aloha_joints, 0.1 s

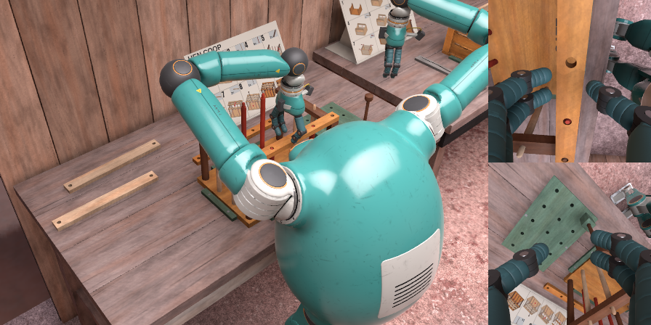R joints 86 111 -59 112 114 -99 -116, 327 -435 325, 0 1 -100, -79 62 0, 41, tips 0 -30 145, 12 28 147, -12 29 146. L joints 118 36 -77 116 -71 83 -70, 295 -34 263, 4 -1 -100, -99 -11 -4, 34, tips 0 25 146, 12 -25 147, -12 -26 147. Torso joints 480. Base. Camera -633 702 1179, 64 -41 -65, -54 -84 -1
[2.057, 0.629, -1.338, 2.016, -1.237, 1.440, -1.217, 0.27, 0.000, 0.025, 0.146, 0.012, -0.025, 0.147, -0.012, -0.026, 0.147, 1.494, 1.936, -1.026, 1.961, 1.993, -1.734, -2.020, 0.33, 0.000, -0.030, 0.145, 0.012, 0.028, 0.147, -0.012, 0.029, 0.146, 0.480, 0.000, 0.000, 0.000]

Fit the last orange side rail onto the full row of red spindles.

[2.089, 0.649, -1.296, 1.969, -1.157, 1.488, -1.262, 0.43, 0.000, 0.036, 0.146, 0.012, -0.035, 0.147, -0.012, -0.035, 0.147, 1.493, 1.933, -1.027, 1.959, 1.992, -1.733, -2.019, 0.33, 0.000, -0.030, 0.145, 0.012, 0.029, 0.147, -0.012, 0.029, 0.146, 0.480, 0.000, 0.000, 0.000]
